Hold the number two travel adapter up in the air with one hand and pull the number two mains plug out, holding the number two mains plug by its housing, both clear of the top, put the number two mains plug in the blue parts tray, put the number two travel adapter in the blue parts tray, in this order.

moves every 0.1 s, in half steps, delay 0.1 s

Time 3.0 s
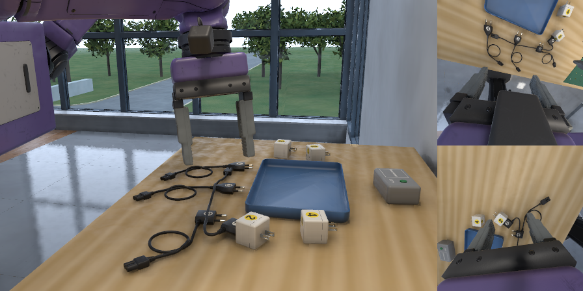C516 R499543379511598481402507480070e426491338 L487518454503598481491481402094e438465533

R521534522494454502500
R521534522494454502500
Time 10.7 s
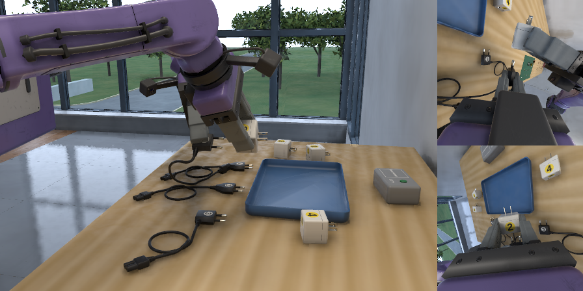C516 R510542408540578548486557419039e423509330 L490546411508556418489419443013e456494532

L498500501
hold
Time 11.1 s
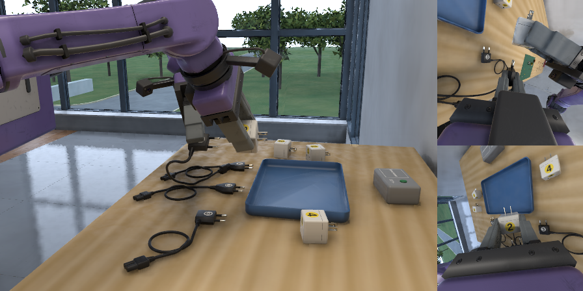C516 R510542408540578548486557419039e423509330 L489546411508556418488419443013e456494532

L521500535503488501500
L537502563504478501500
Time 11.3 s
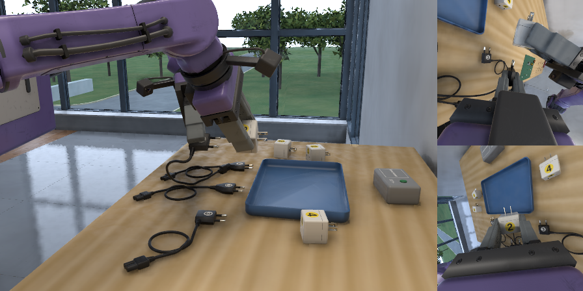C516 R510542408540578549486557419039e423509330 L491546413511557418490419442013e455492534

L551502584507472502500
L568502590509464501500
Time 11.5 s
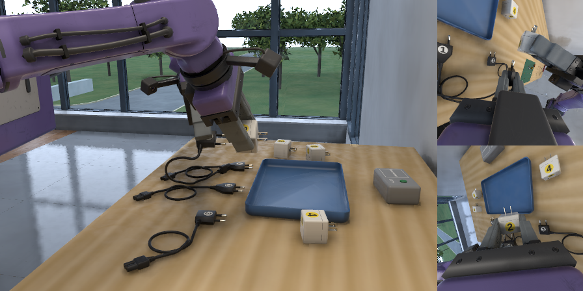C516 R510542408540578549486557419039e423509330 L493547418515558420494419441013e454491535

L580504586509460501500
L591504571511458500500e477442483
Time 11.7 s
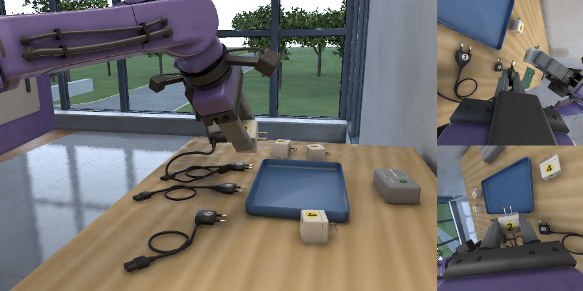C516 R510542408540578548486557419039e423509330 L501547428526560424503421438013e449484538

L597506557511458500500
L601504545511458500500
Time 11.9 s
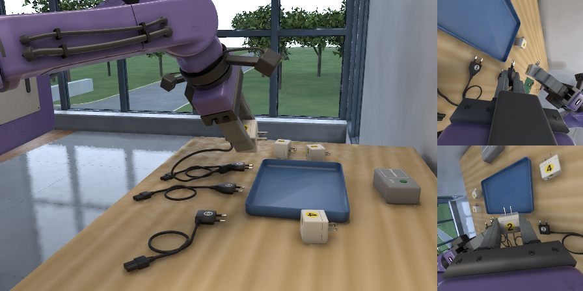C516 R510542408540578548486557419039e423509330 L508547433532562428509423437013e448482538

L603506540511456500500
L605506537509456501500
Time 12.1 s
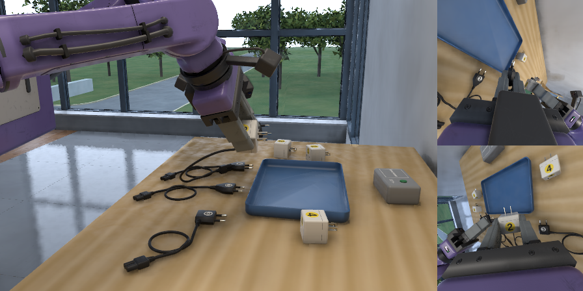C516 R510542408540578548486557419039e423509330 L519548437543565437519425437013e448475530

L604512535509456501500
L596534532508460499500
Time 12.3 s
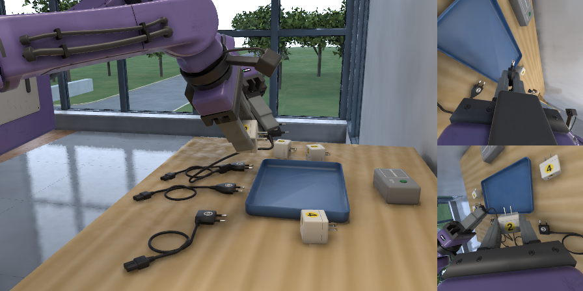C516 R510542408540578548486557419039e423509330 L526549440548566442526426438013e448473527

L584562527508466499500
L557586518506476498500
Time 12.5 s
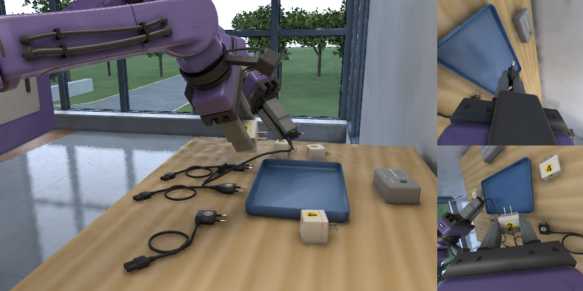C516 R510542408540578548486557419039e423509330 L536553443556568452535428440013e449472515

L533596509504486499500
L511582502
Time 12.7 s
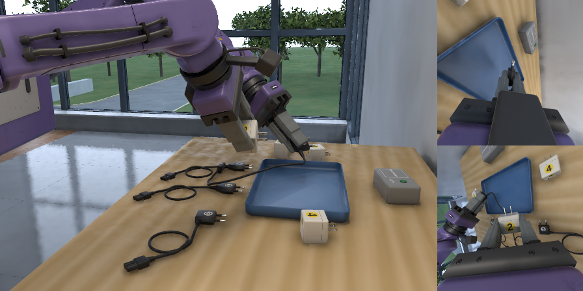C516 R510542408540578548486557419039e423509330 L540562444558568456538429441013e451475508

L502562499502498499516
L497534499
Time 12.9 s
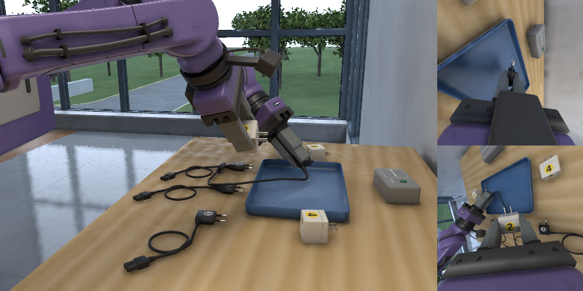C516 R510542408540578548486557419039e423509330 L540567445559568456538429441013e452477506

L497516499
hold
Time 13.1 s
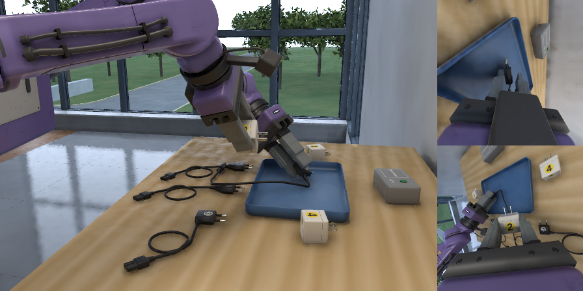C516 R510542408540578548486557419039e423509330 L540570444559568457539429441029e453479504

hold
hold
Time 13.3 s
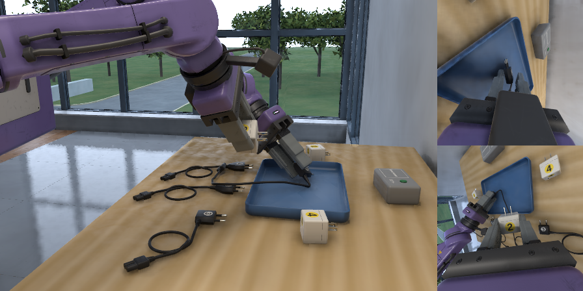C516 R510542408540578548486557419039e423509330 L540570444559568457538429441029e453479503

L496494506505500502500
L491488512511500507500
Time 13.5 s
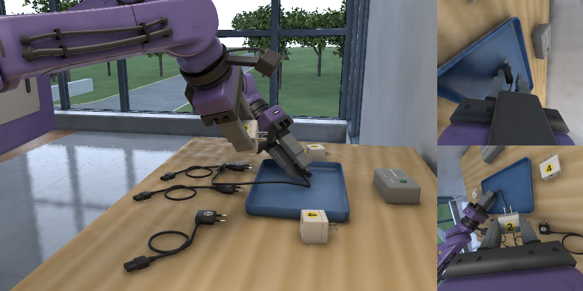C516 R510542408540578548486557419039e423509330 L540570445559569457539430440029e453479503

L486476520517500513500
L482464526523500517524e490480531
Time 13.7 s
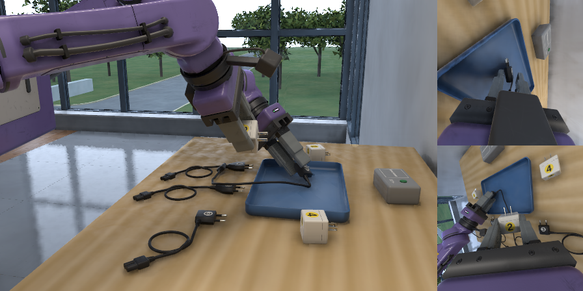C516 R510542408540578549486557419039e423509330 L539569446557571460540433438029e453478504

L478440533530500519500e483472536
L474418541533500520500
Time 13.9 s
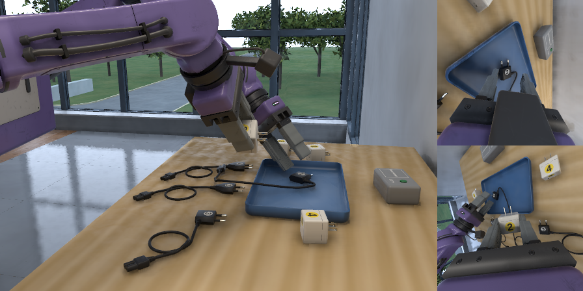C516 R510542408540578549486557419039e423509330 L538565448553577465543439433053e452476506

L463408556530500519500
L452412568522500515500
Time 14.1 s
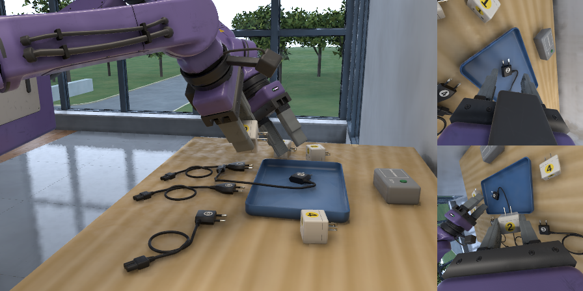C516 R510542408539578549486557419039e423509330 L535558452549583473547449428053e450473509

L442428582
L441442585506500504500
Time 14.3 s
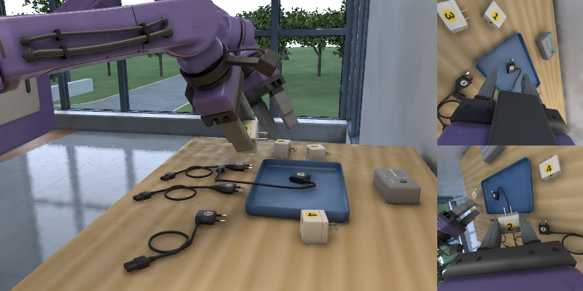C516 R510542408540578549486557419039e423509330 L531550458545586479549456425053e446468513

L448458574
L463470556
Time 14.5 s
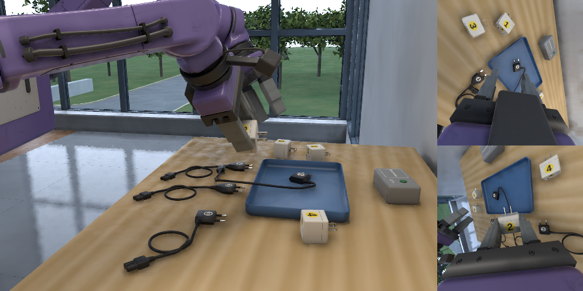C516 R510542408540578549486557419039e423509330 L526545466545587480549457424053e440463519

L479484531
hold
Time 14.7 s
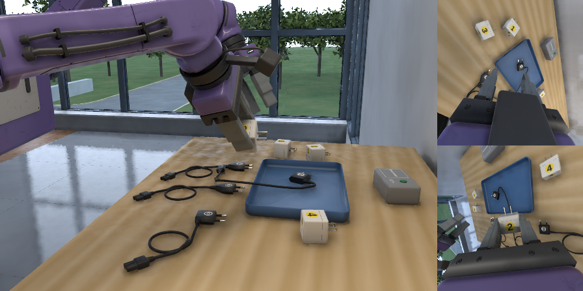C516 R510542408540578548486557419039e423509330 L522542471545587480549457424053e435460525

hold
hold
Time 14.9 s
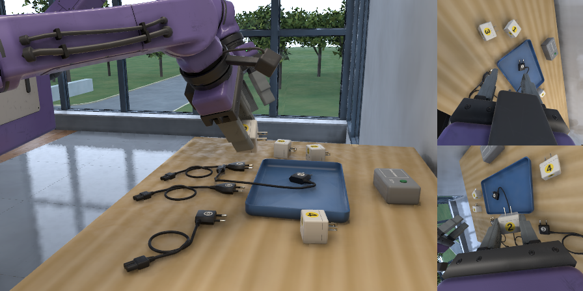C516 R510542408540578548486557419039e423509330 L522542471545587480549457424053e435460525

hold
R510502503494500502500
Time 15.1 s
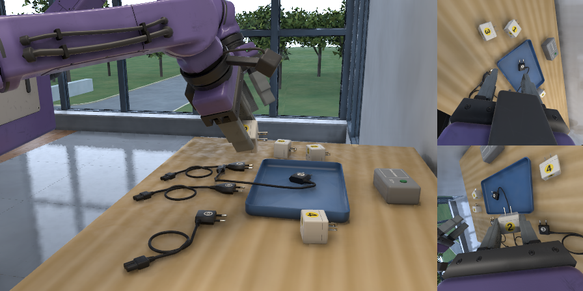C516 R510542408540578548486557419039e423509330 L522542471544587480549458424053e435460525

R522506507487500505500
R540512516475500507500
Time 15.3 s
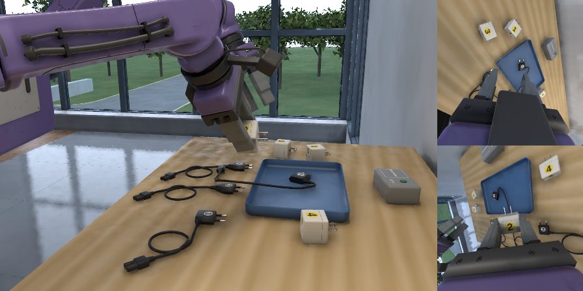C516 R511543408539580546485555418039e425508331 L522542471544587480549458424053e435460525

R553516524465500508500
R563520527459500510500
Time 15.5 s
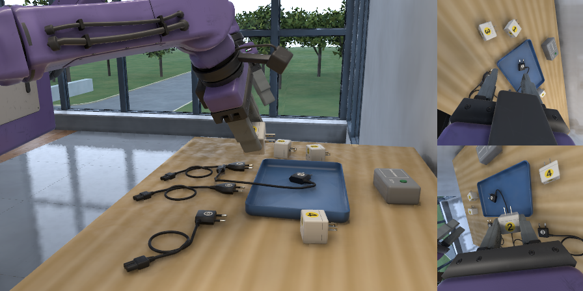C516 R514544409537583541484549414039e427507333 L522542471544587480549458424053e435460525

R567520527455502512500
R569520526455502512500
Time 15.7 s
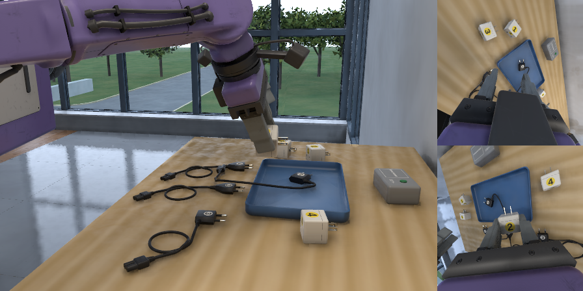C516 R521546412532591527482534408039e437502346 L522543471544587480549458424053e435460525

R568522525455502510500
R566542523457502509500
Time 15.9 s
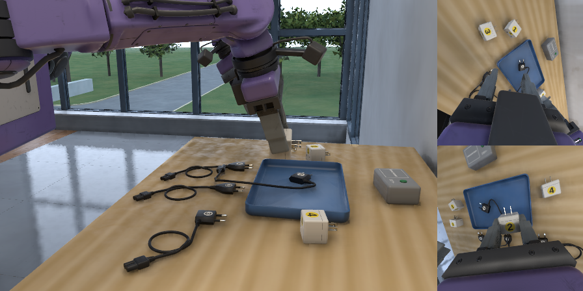C516 R526547414530594518481524405039e440500352 L522542471544587480549458424053e435460525

R561566521460502508500
R544592516470500506500
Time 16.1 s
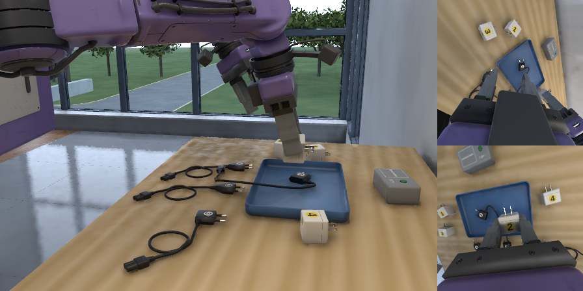C516 R533553417526597503480508402039e447500371 L522542471544587480549458424053e435460525

R525602510482500502500
R510592503
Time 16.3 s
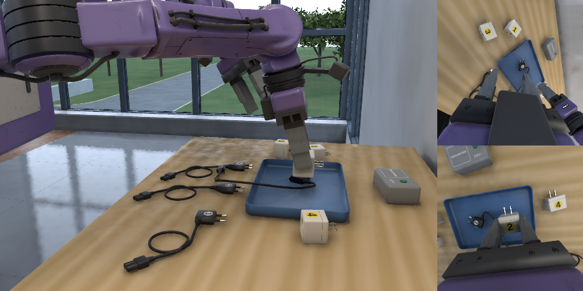C516 R536562418524597496480501402039e449504379 L522543471544587480549458424053e435460525

R502570499497500499523
R499540498
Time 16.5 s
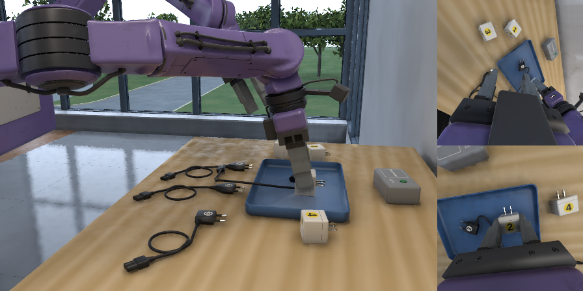C516 R536569418525597495480500402054e450507379 L522543471544587480549458424053e435460525

hold
hold
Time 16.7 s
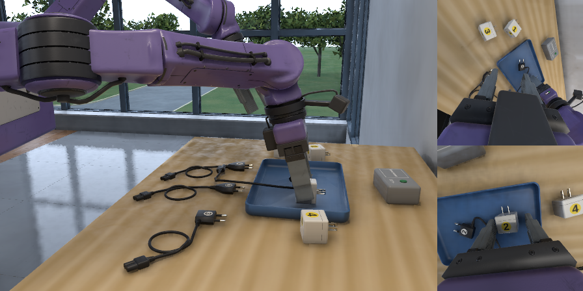C516 R536571418525597495480500402062e450508380 L522542471544587480549458424053e435460525

hold
hold
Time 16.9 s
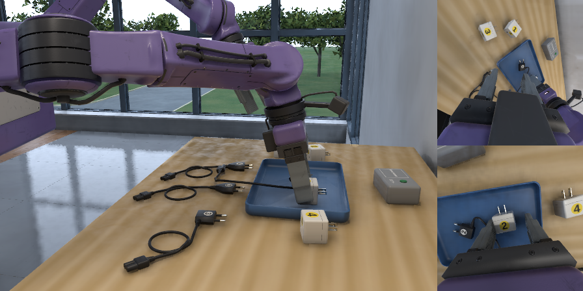C516 R536571418525597495480500402062e450509379 L522543471544587480549458424053e435460525

R496484499
R492468501
R484440502
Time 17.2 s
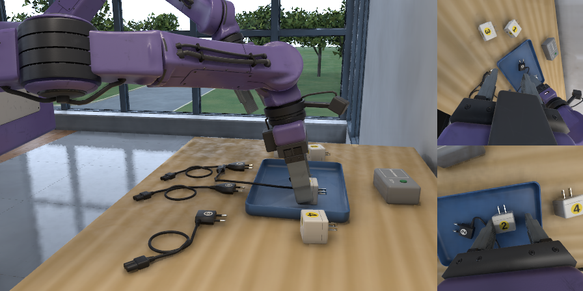C516 R536571418525597495480500402062e450508379 L522543471544587480549458424053e435460525

R472422499
R463410496
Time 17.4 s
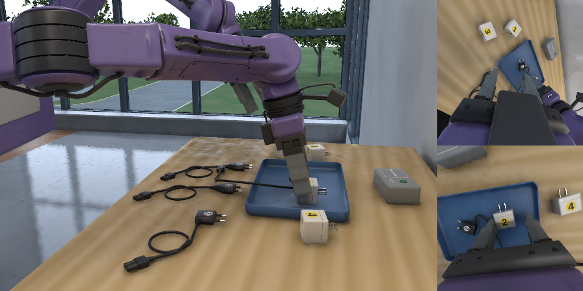C516 R535566418525597495480500402062e449506378 L522543471544587480549458424053e435460525

R459412493
R466428493
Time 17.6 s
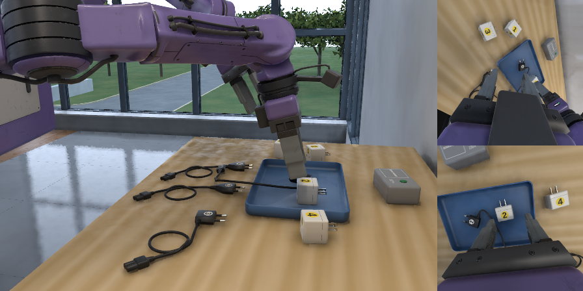C516 R532558418525597495480500402062e448501374 L522543471544587480549458424053e435460525

R475446494
R484472497
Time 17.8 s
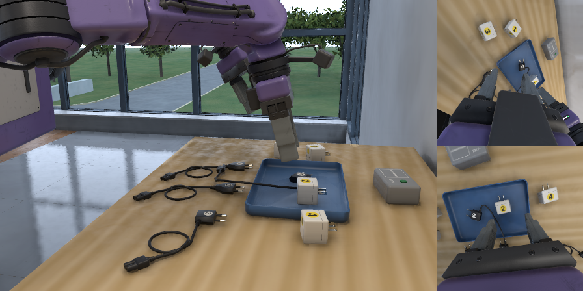C516 R528551417525597495480500402062e446496371 L522542471544587480549458424053e435460525

R493488498
hold
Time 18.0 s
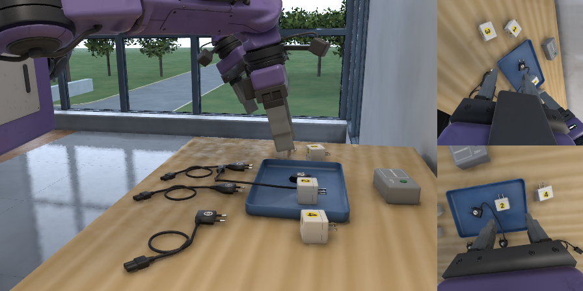C516 R527547417525597495480500402062e445494370 L522542471544587480549458424053e435460525

hold
hold
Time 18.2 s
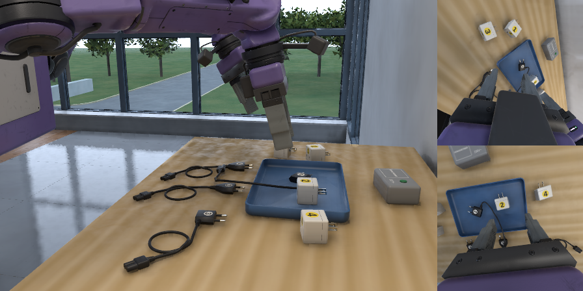C516 R527547417525597495480500402062e445494370 L522543471544587480549458424053e435460525

hold
hold
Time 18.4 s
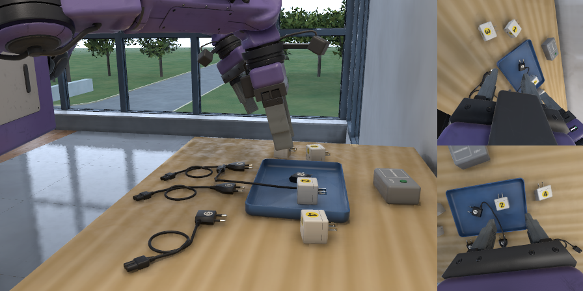C516 R527547417525597495480500402062e445494370 L522543471544587480549458424053e435460525

hold
hold
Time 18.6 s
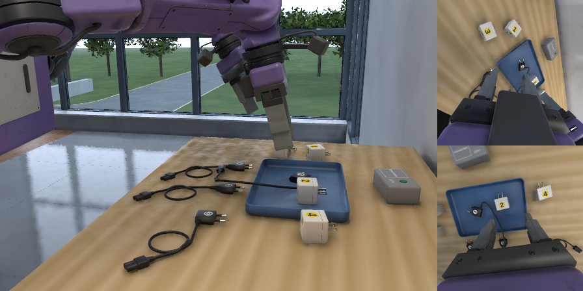C516 R527547417525597495480500402062e445494370 L522542471544587480549458424053e435460525

hold
hold
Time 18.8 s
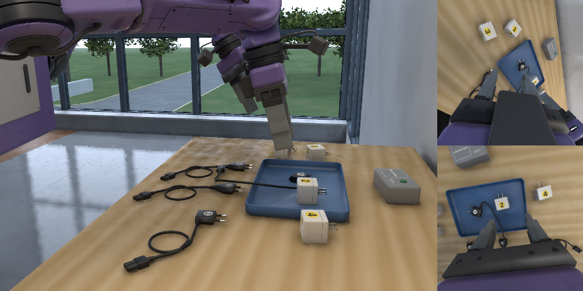C516 R527547417525597495480500402062e445494370 L522542471544587480549458424053e435460525

hold
hold
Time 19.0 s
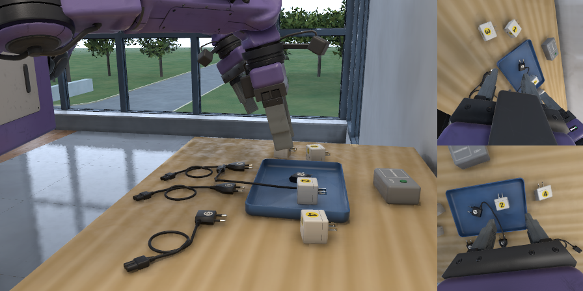C516 R527547417525597495480500402062e445494370 L522542471544587480549458424053e435460525

done
